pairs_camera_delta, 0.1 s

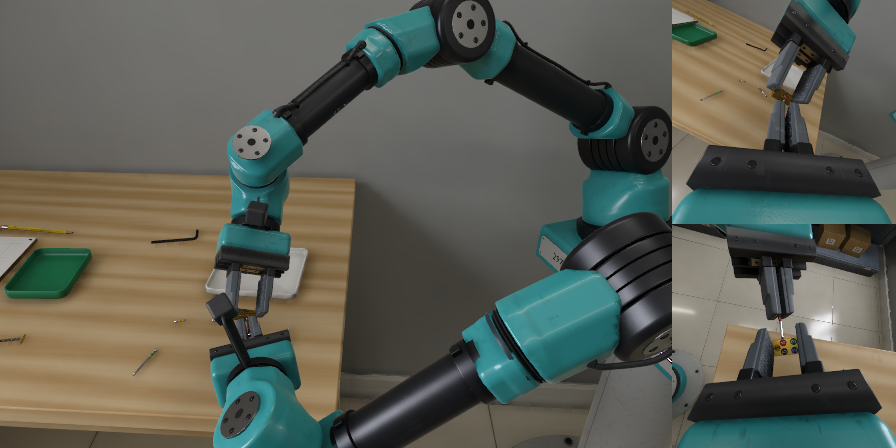R -120 109 782, -5 93 -37, -94 -17 -30, 30. L -111 142 746, -22 -35 91, 96 -22 15, 4. Camera 664, -1 -85 -52

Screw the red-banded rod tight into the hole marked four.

R: position x=+0 y=+0 z=+0 grip=-30 | L: position x=+0 y=+0 z=+0 rotation rx=-6.0 ry=-9.0 rz=+23.2 grip=-2
